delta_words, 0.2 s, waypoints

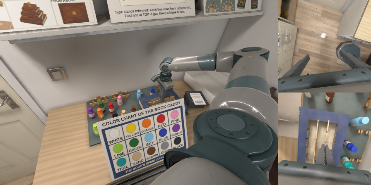R 156 606 610, 0 100 0, -35 0 94, 3. L -656 364 -199, 0 100 0, 71 0 71, 128. Base. Head -45 42. Camera 696, 0 67 74, 100 0 0

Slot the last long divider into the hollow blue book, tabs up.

R down 15 tipaway 0 open 11 L right 0 tipaway 0 B500500500 E503500
